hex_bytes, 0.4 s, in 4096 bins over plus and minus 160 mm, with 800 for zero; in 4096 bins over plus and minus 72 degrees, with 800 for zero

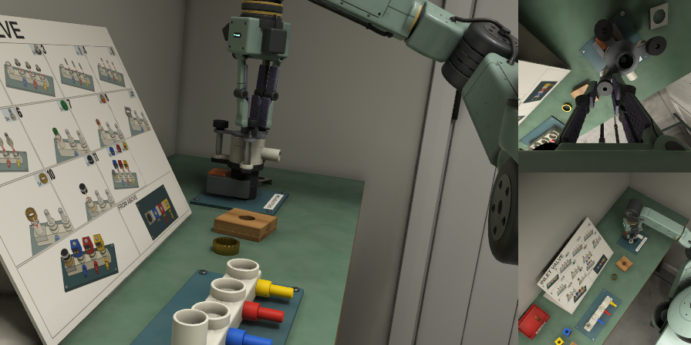R -1 107 902, 0 100 0, 78 0 62, 24. Base. Camera 261, 2 21 98, 99 -10 0

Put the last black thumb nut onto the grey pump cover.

8077FF872800800800D68800800800
